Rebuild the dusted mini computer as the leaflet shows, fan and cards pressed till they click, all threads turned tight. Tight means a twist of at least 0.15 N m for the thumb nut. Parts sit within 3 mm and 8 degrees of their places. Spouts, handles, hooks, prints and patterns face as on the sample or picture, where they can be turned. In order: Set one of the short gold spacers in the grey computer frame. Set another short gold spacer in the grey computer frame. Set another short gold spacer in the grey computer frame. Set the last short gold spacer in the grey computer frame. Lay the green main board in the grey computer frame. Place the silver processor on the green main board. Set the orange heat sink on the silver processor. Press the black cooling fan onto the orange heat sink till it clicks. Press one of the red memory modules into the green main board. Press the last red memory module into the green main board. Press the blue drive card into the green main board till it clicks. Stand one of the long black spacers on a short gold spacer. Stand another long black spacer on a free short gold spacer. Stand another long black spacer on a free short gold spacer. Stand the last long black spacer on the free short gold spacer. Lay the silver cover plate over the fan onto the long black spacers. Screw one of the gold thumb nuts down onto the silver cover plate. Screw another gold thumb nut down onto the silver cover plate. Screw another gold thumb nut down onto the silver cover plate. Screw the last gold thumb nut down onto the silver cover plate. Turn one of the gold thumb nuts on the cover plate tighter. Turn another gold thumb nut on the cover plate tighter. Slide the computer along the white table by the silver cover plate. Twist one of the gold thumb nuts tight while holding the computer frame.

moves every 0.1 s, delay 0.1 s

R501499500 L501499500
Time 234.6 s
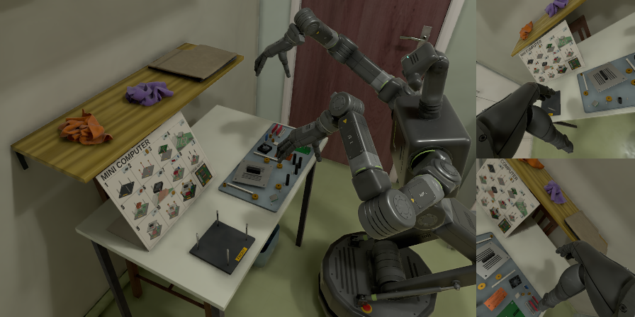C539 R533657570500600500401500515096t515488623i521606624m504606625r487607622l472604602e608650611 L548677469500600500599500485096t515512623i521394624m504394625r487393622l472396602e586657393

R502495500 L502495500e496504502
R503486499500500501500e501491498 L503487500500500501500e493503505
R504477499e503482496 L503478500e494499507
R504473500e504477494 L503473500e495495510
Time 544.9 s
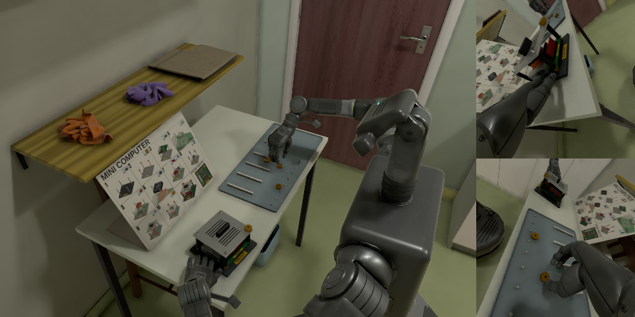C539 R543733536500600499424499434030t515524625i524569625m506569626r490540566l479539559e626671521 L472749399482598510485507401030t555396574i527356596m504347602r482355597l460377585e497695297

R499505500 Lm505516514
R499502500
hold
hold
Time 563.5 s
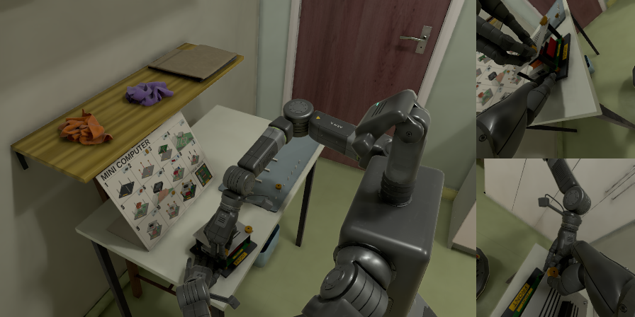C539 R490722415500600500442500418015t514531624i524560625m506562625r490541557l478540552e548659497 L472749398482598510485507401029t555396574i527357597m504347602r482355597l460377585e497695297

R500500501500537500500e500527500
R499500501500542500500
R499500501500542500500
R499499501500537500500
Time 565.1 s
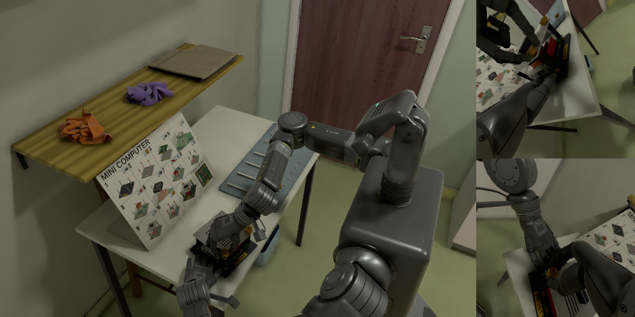C539 R490722415500600500401500490019t514529624i525562625m506563625r489543556l478542551e544668492 L472749398482598510485507401030t555396574i527357597m504347602r482355597l460377585e497695297

R500499501500480500500t500496500i500505500m500505500r500500501l500500501
R501500502499468500500t500495499i499506500r500498504l501498504
R501501502499459500500t501497500r500499503l500499503e511486513
R500500501499458500500t501499500r500498506l501498505
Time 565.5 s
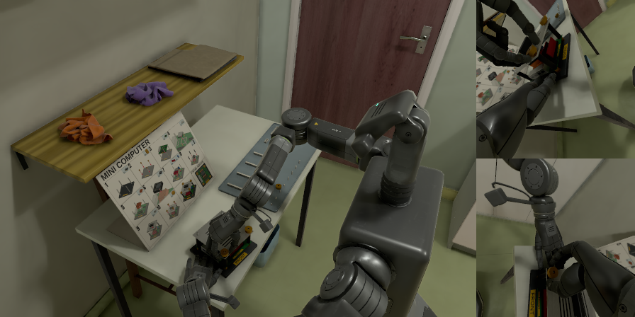C539 R490722415500600500411501455028t514525624i524567625m506568625r490542558l478541553e547667496 L472749398482598510485507401030t555396574i527357597m504347602r482355597l460377585e497695297

R499498501499461500500l500500503
R499499501500463500500t500501500r500500504l500500503 Li503508508
R499499501500463500500r500500502l501500502e495508494
R500500500500462500500r500500502l501500502
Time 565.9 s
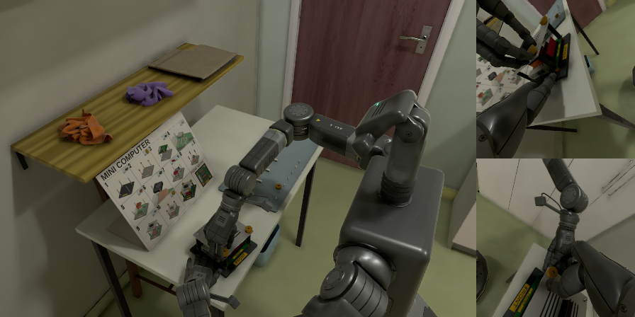C539 R490722416500600501455501411029t515525624i524569625m506569625r490541564l478540558e548664497 L472749398482598510485507401030t555396574i527357597m504347602r482355597l460377585e497695297

R500500500499460500500r500500502
R501500501499455500500r500500502l500499501e483515477
R501500501500452500500
R500499500500451500500
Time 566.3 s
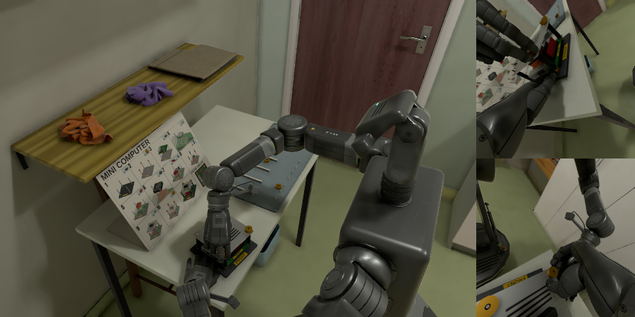C539 R490722416500600500518500402029t515525624i524569625m506569625r490540566l478539559e541670487 L472749398482598510485507401030t555396574i527357597m505347602r482355597l460377585e497695297

R500499500500451500500e476500457
R500500501500451500500
R500500501500456500500t500505500i500496500m500495500 Li502508508m502512513
R501501501501463500500e487493464
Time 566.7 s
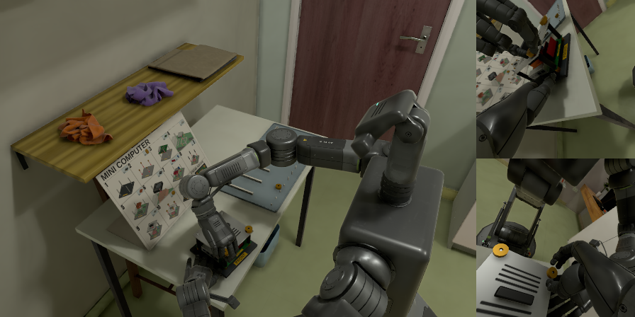C539 R490722415501600499572499431028t515525624i524568625m506568625r490540566l478539559e534671474 L472749398482598510485507401030t555396574i527357597m505347602r482355597l460377585e497695297

R501500502501474501500t500505500i500496500m500495500 Lm502512512
R500499501501485501500t500499500i500496500m500495500 Li502509509m502517516
R500500501i500496500m500495500 Lm502516515
R500500501500499500500i500495500m500495500 Lm502514513
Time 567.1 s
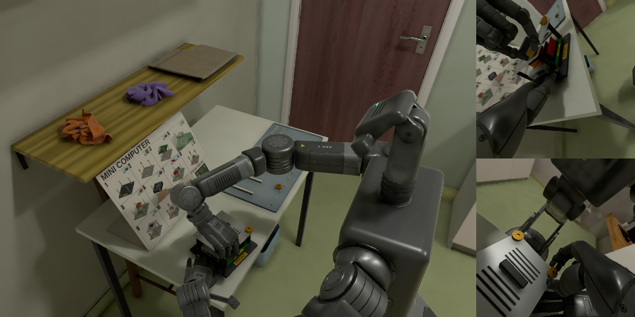C539 R490722415500600500591500458020t515527625i524562625m506561626r490540566l478539559e530669462 L472749398482598510485507401030t555396574i527357597m505347602r482355597l460377585e497695297

R500500501500501500500i500497500m500500499 Lm502514513
R499500501500502500500t501511498i499497499m500495498r500500499 Lm502513512
R499500502500507500500t502520494i498493497m500491496r500500497l501501497 Li502508509m502512511
R500500501500515500500i498492497m500491496
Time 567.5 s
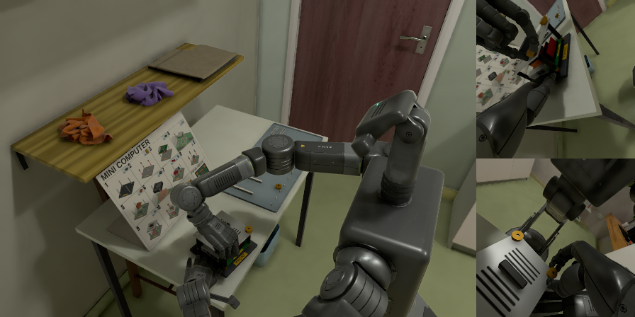C539 R490722415500600500589500454016t515529624i524561625m506560626r490540565l478539558e530669463 L472749398482598510485507401030t555396574i527356597m504346602r482355597l460377585e497695297

R500500501500525500500i499490497m499490496r500500497 Lm502513512
R500500501500535500500t503518495i499490497m499489496r500500497l501501498e512503533
R500500501500537500500t503519494m499489495l501501498 Li502510510
R500500501500532500500t503522493i498489496m500489495r500500497l500500498
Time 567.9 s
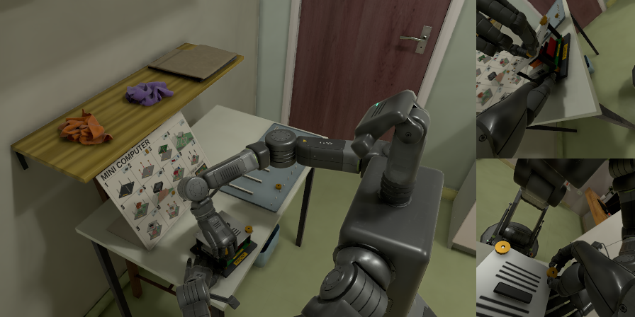C539 R490722415500600501560500420015t514530624i524560625m506559625r490540561l479541555e535670476 L472749398483598510485507401030t555396574i527356597m504346601r482355597l460377585e497695297

R500500501499521500500t504525492i497488496m500488494l500500498 Li502510509
R500499501499510500500t504525491m500487494r500501497l500500498 Li502509508
Rt505525491l500501498
Rr500501498l500501498
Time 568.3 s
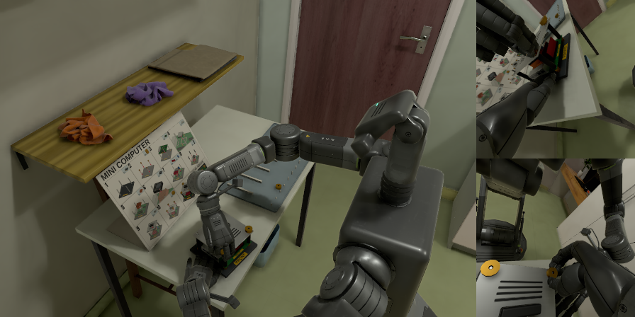C539 R490722415501600500543500410015t513530624i523560625m507559625r490541559l478541553e537671481 L472749399483598510485507401030t555396574i527357597m504347602r482355597l460377585e497695297

Li502509509m502513513
R500500501500506501500r500501498
R500500501500516500500e508497514
R500500501500527500500
R500500501500536500500 Li502510510
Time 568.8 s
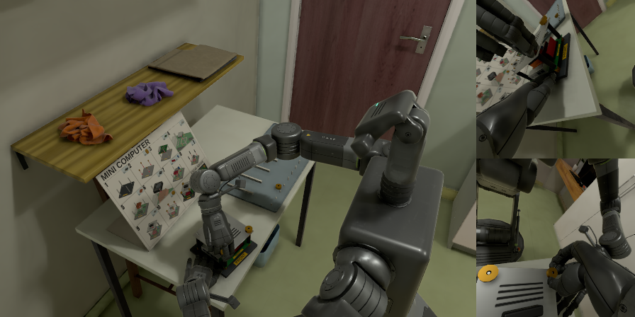C539 R490722415500600500528500404015t513530624i523560625m507559625r490542556l478542551e541671486 L472749398482598510485507401030t555396574i527356596m504346601r482355597l460377585e497695297

R501500501500537500500
R501500501500532500500e514487520 Lm502514513
R500500501499521500500t508525491m498486493r500501500 Lm502514513
R500500501499510500500
